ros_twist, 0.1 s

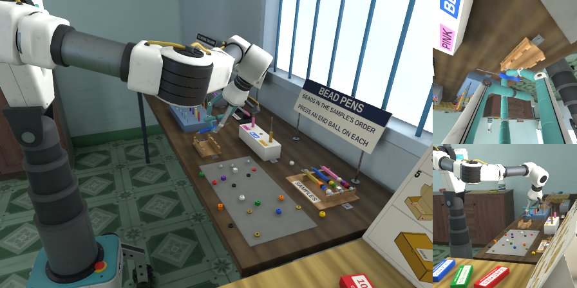R 534 73 62, -36 39 -85, -92 -31 25, 37, tips 0 53 154, 10 4 198, -10 4 198. Base. Camera 332 -883 506, 19 87 -46, 98 -22 0

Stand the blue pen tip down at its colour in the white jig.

twist: {linear: {x: 0.060, y: -0.022, z: 0.030}, angular: {x: -0.04, y: -0.66, z: -0.18}}
gripper: {position: 0.022}
thumb: {thumb_x: 0.000, thumb_y: 0.000, thumb_z: 0.000}
index: {index_x: 0.000, index_y: 0.000, index_z: 0.000}
middle: {middle_x: 0.000, middle_y: 0.000, middle_z: 0.000}
cmd_vel: {linear: {x: 0.000, y: 0.000}, angular: {z: 0.00}}
